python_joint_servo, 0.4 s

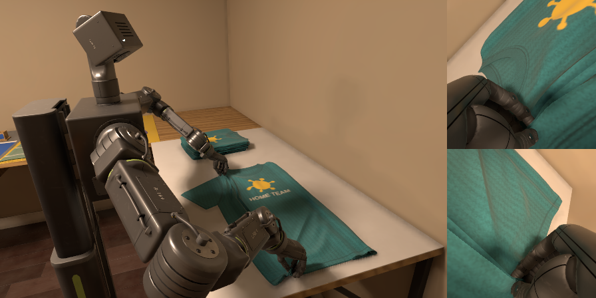R joints 42 76 -74 122 27 -50 68, 439 -302 14, 0 0 -100, 100 -1 0, 0, tips 10 37 101, 15 48 105, 3 49 106, -11 42 103, -23 43 92. L joints 86 74 -124 121 24 -44 82, 443 307 14, 0 0 -100, -100 -1 0, 1, tips 17 -36 102, 21 -50 106, 4 -49 106, -10 -42 102, -24 -44 92. Torso joints 733. Base. Camera 109 -819 601, 28 89 -37, 95 -31 -5
right.servo_j([0.727, 1.322, -1.289, 2.123, 0.465, -0.873, 1.192])
right.gripper.move(0.000)
right.move_thumb(0.010, 0.037, 0.101)
right.move_index(0.015, 0.048, 0.105)
right.move_middle(0.003, 0.049, 0.106)
right.move_ring(-0.011, 0.042, 0.103)
right.move_little(-0.023, 0.043, 0.092)
left.servo_j([1.507, 1.288, -2.157, 2.104, 0.422, -0.775, 1.423])
left.gripper.move(0.001)
left.move_thumb(0.017, -0.036, 0.102)
left.move_index(0.021, -0.050, 0.106)
left.move_middle(0.004, -0.049, 0.106)
left.move_ring(-0.010, -0.042, 0.102)
left.move_little(-0.024, -0.044, 0.092)
torso.move(0.733)
base.move(0.000, 0.000, 0.000)

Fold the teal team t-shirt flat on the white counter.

right.servo_j([0.774, 1.337, -1.263, 2.128, 0.557, -0.897, 1.129])
right.move_thumb(0.016, 0.058, 0.090)
right.move_index(0.017, 0.030, 0.097)
right.move_middle(0.004, 0.038, 0.101)
right.move_ring(-0.010, 0.041, 0.102)
right.move_little(-0.023, 0.044, 0.092)
left.servo_j([1.568, 1.307, -2.141, 2.110, 0.530, -0.788, 1.329])
left.gripper.move(0.000)
left.move_thumb(0.017, -0.058, 0.090)
left.move_index(0.017, -0.033, 0.099)
left.move_middle(0.004, -0.039, 0.101)
